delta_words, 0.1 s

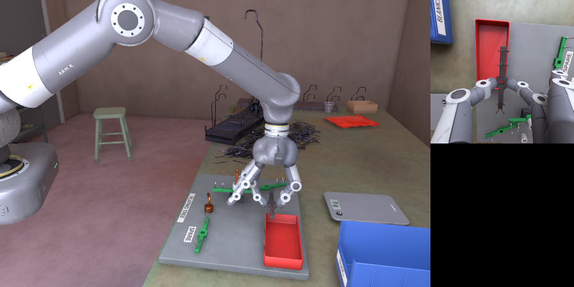R 152 454 781, -2 99 -13, -99 0 15, 19, tips 0 -23 175, 30 106 172, 0 19 178, -30 94 176. Base. Camera 574, 0 36 93, 100 -1 0

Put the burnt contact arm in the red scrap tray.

R right 16 down 15 near 33 tipnear 1 close 15t500507497i500503498m500488496r500500500 B500500500
